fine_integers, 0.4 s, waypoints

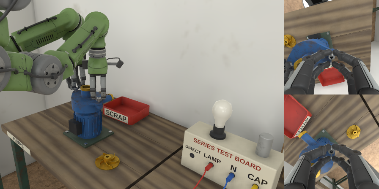R 441 -73 199, 0 0 -100, -69 -72 0, 1, tips 19 -8 145, 18 8 145, -18 7 145, -18 -10 145. L 447 71 199, 0 0 -100, 28 96 0, 2, tips 19 10 146, 18 -7 145, -18 -10 146, -18 8 145. Base. Camera -141 -732 576, 73 57 -39, 63 -78 4
44054,-7278,19903,-29135,11696,37,51,1859,-811,14478,1842,840,14547,-1842,676,14488,-1842,-951,14533,44658,7127,19915,4399,31096,22,163,1870,1027,14588,1842,-736,14513,-1842,-992,14574,-1842,782,14460,0,0,0

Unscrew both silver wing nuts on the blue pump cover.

44098,-7312,19921,-31362,-702,-5,230,1858,-906,14474,1842,960,14556,-1842,790,14494,-1842,-1062,14531,44740,7084,19904,-8175,30344,36,292,1872,1118,14582,1842,-823,14503,-1842,-1062,14573,-1842,862,14485,10,3,1
